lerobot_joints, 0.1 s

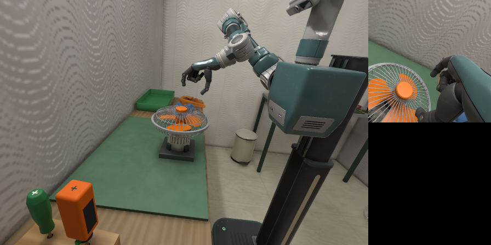R joints 137 35 -109 141 -106 90 -63, 412 -63 305, 25 -5 -97, 94 -23 26, 44, tips 16 7 120, 15 87 121, 6 43 74, -10 40 66, -22 39 60. Torso joints 684. Base. Camera 420 621 464, 2 -91 -42, -99 -6 8
{"j1.pos": 136.9, "j2.pos": 34.9, "j3.pos": -108.6, "j4.pos": 141.4, "j5.pos": -105.6, "j6.pos": 89.9, "j7.pos": -62.5, "grip.pos": 45, "thumb_x.pos": 15.5, "thumb_y.pos": 6.8, "thumb_z.pos": 120.4, "index_x.pos": 15.2, "index_y.pos": 87.5, "index_z.pos": 120.7, "middle_x.pos": 6.1, "middle_y.pos": 43.3, "middle_z.pos": 73.9, "ring_x.pos": -9.8, "ring_y.pos": 40.1, "ring_z.pos": 65.6, "little_x.pos": -21.5, "little_y.pos": 39.4, "little_z.pos": 59.6, "t1.pos": 683.7, "forward.pos": 0.0, "left.pos": 0.0, "turn_left.pos": 0.0}

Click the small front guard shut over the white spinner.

{"j1.pos": 137.0, "j2.pos": 34.9, "j3.pos": -108.4, "j4.pos": 141.5, "j5.pos": -105.2, "j6.pos": 90.0, "j7.pos": -62.5, "grip.pos": 46, "thumb_x.pos": 15.6, "thumb_y.pos": 6.8, "thumb_z.pos": 120.4, "index_x.pos": 15.2, "index_y.pos": 87.4, "index_z.pos": 120.7, "middle_x.pos": 6.1, "middle_y.pos": 43.2, "middle_z.pos": 73.9, "ring_x.pos": -9.8, "ring_y.pos": 39.7, "ring_z.pos": 65.4, "little_x.pos": -21.2, "little_y.pos": 39.4, "little_z.pos": 59.1, "t1.pos": 683.7, "forward.pos": 0.0, "left.pos": 0.0, "turn_left.pos": 0.0}
